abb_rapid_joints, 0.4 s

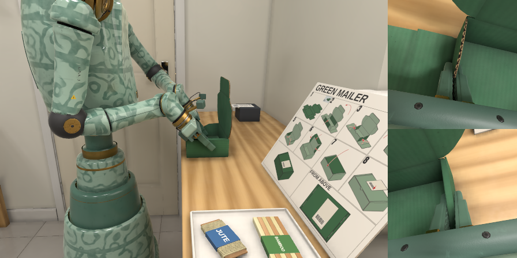R joints -13 4 -25 115 -11 -70 57, 391 -146 42, 71 -9 -70, -13 -99 0, 9. L joints 42 28 -86 104 30 -86 104, 419 72 19, 57 -8 -82, -13 -99 0, 3. Torso joints 383. Base. Camera 188 -922 346, 17 94 -29, 98 -18 0
T_ROB_R: MoveAbsJ [-12.7,3.6,-25.1,115.2,-10.9,-69.7,56.6], vmax, fine, tool0;
T_ROB_R: g_MoveTo 8.9;
T_ROB_L: MoveAbsJ [42.2,27.7,-86.2,104.2,29.6,-85.9,104.4], vmax, fine, tool0;
T_ROB_L: g_MoveTo 2.9;
Set_torso [383.4];
Set_base [0.0,0.0,0.0];

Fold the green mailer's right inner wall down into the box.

T_ROB_R: MoveAbsJ [-12.3,3.8,-25.1,112.0,-12.2,-66.9,57.6], vmax, fine, tool0;
T_ROB_R: g_MoveTo 8.2;
T_ROB_L: MoveAbsJ [42.2,27.8,-86.4,103.8,29.3,-85.0,104.1], vmax, fine, tool0;
T_ROB_L: g_MoveTo 17.9;
Set_base [0.0,0.1,0.0];
